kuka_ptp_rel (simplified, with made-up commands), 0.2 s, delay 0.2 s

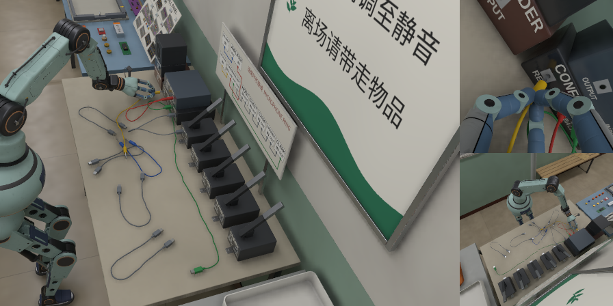R joints -42 56 94 52 -54 36, 575 364 40, 92 1 -40, 21 -87 45, 1, tips 0 -9 146, 4 2 145, -9 5 147. Torso joints 258. Base. Camera 127 -1348 1358, 34 64 -69, 93 -36 13

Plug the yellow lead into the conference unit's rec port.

PTP_REL {A1 0.68, A2 0.54, A3 -1.86, A4 0.12, A5 1.18, A6 -1.08}
GRIP(0.0)
SET_thumb({thumb_x 0.0, thumb_y -3.1, thumb_z 1.7})
SET_index({index_x 3.7, index_y 2.2, index_z 2.9})
SET_middle({middle_x -3.7, middle_y 2.3, middle_z 2.5})
SET_base({forward -0.3, left 0.0, turn_left 0.04})
